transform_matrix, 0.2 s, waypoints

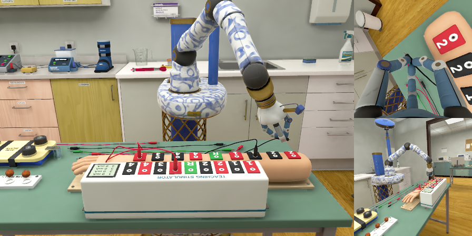R 513 315 919, -19 47 -86, 34 -79 -50, 5, tips 0 -15 146, 8 2 142, -9 2 143. Base. Camera 1356 -24 1297, -94 -1 -34, -1 100 -2
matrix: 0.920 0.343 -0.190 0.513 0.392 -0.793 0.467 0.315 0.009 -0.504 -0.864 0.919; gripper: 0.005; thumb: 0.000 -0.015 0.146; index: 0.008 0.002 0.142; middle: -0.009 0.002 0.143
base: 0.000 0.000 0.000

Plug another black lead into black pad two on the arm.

matrix: 0.702 0.677 -0.221 0.534 0.712 -0.665 0.227 0.302 0.006 -0.317 -0.948 0.943; gripper: 0.000; thumb: 0.000 -0.012 0.146; index: -0.004 -0.001 0.135; middle: 0.003 0.000 0.136
